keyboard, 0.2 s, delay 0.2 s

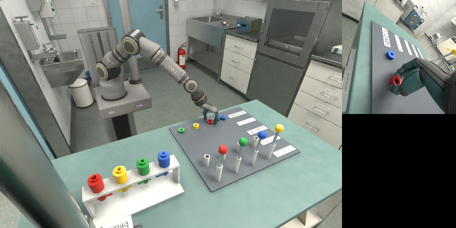R 181 574 742, 0 100 0, 93 0 -37, 24, tips 13 20 105, 18 56 106, 3 56 106. Base. Camera 595, -2 58 82, 100 3 0

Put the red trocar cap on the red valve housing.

> a7 r11 s6 e1 x17 thumb -1 0 1 index 1 0 0 middle 0 -1 1
